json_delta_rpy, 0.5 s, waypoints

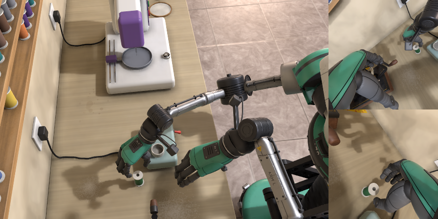R 684 -65 95, 0 -1 -100, 91 42 -1, 47, tips 14 16 124, 21 77 125, 4 77 125, -12 78 122, -27 81 110. L 506 69 302, 0 0 -100, -100 0 0, 96, tips 15 12 123, 21 -106 124, 4 -106 125, -13 -107 122, -28 -104 102. Camera 625 497 1148, -4 -60 -80, -99 10 -3

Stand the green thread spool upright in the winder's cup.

{"right": {"position": {"x": 3.5, "y": 4.3, "z": -43.5}, "rotation": {"roll": 0.1, "pitch": -0.3, "yaw": -0.2}, "grip": 0.48, "thumb": {"thumb_x": 0.1, "thumb_y": 0.8, "thumb_z": 0.0}, "index": {"index_x": 0.0, "index_y": -0.1, "index_z": -0.1}, "ring": {"ring_x": 0.0, "ring_y": 0.5, "ring_z": 0.0}}, "left": {"position": {"x": -0.2, "y": -0.4, "z": 0.1}}}
